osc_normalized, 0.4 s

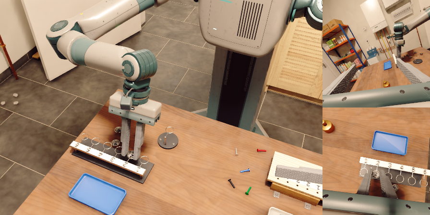R 618 -104 55, 33 4 -94, 10 -99 0, 25. L 675 285 240, 24 -97 -7, -93 -21 -30, 128. Camera 1054 235 785, -62 -34 -71, -48 88 -1

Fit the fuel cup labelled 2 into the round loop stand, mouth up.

[-0.001, -0.002, 0.027, -0.005, 0.003, -0.001, 0.70, 0.000, 0.000, 0.000, 0.000, 0.000, 0.000, -1.00]
